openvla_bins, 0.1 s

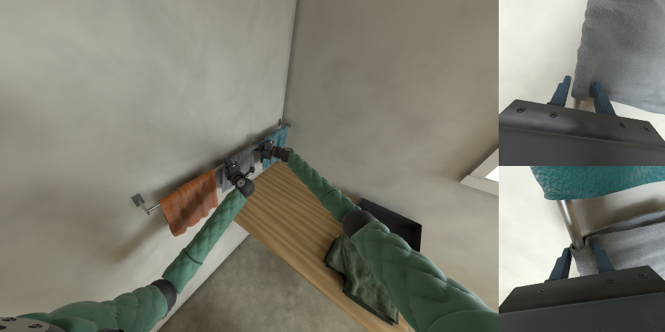R 34 -125 1036, -88 -29 38, 0 79 61, 41. L -121 -14 894, -49 -54 69, 0 79 61, 41. Base. Head 9 37. Camera 1706, 0 -79 -61

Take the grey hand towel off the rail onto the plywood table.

128 128 128 128 128 128 88 128 128 128 128 128 128 88 128 128 128 128 128
